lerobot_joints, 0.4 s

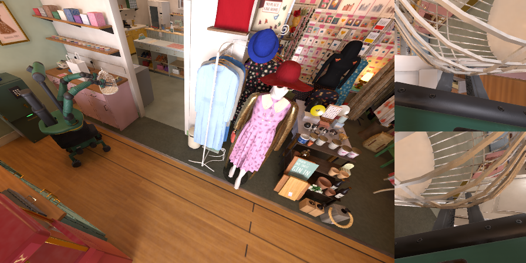R joints 37 22 60 73 143 -36 -71, 708 -137 625, 87 11 -48, 47 8 88, 23. L joints 41 40 95 76 95 -60 -41, 694 114 626, 88 -1 -48, -48 3 -88, 23. Torso joints 370. Base. Camera 199 -2374 1675, 52 48 -70, 72 -70 5
{"right_j1.pos": 37.1, "right_j2.pos": 22.0, "right_j3.pos": 59.8, "right_j4.pos": 72.9, "right_j5.pos": 143.0, "right_j6.pos": -35.6, "right_j7.pos": -70.7, "right_grip.pos": 20, "left_j1.pos": 41.2, "left_j2.pos": 40.0, "left_j3.pos": 95.3, "left_j4.pos": 75.6, "left_j5.pos": 94.6, "left_j6.pos": -59.5, "left_j7.pos": -41.4, "left_grip.pos": 21, "t1.pos": 369.7, "forward.pos": 0.0, "left.pos": 0.0, "turn_left.pos": 0.0}

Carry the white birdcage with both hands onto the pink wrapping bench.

{"right_j1.pos": 35.8, "right_j2.pos": 21.5, "right_j3.pos": 59.6, "right_j4.pos": 73.1, "right_j5.pos": 142.8, "right_j6.pos": -35.3, "right_j7.pos": -69.0, "right_grip.pos": 20, "left_j1.pos": 40.4, "left_j2.pos": 39.7, "left_j3.pos": 95.5, "left_j4.pos": 75.6, "left_j5.pos": 94.8, "left_j6.pos": -59.1, "left_j7.pos": -40.6, "left_grip.pos": 20, "t1.pos": 369.9, "forward.pos": -6.8, "left.pos": 13.7, "turn_left.pos": 2.8}
